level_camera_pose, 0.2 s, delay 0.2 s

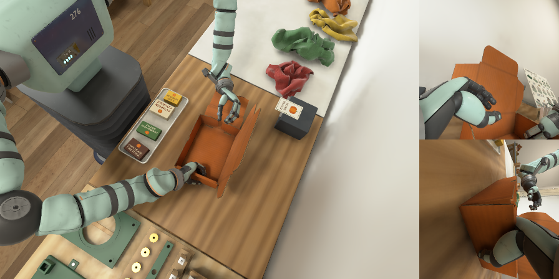R 12 760 168, 54 81 -24, 44 -2 90, 5, tips 12 29 104, 18 46 104, 4 47 104. L 85 662 350, -36 28 -89, -79 42 45, 13, tips 13 -26 104, 18 -52 105, 4 -52 105. Base. Camera 780, 5 92 38, 100 -6 0
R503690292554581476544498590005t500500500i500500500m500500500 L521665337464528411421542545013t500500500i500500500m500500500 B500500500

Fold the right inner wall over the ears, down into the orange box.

R503691292554580476544498590000t502510497i500495498m500498499 L526663346461554426458562567013i500499500
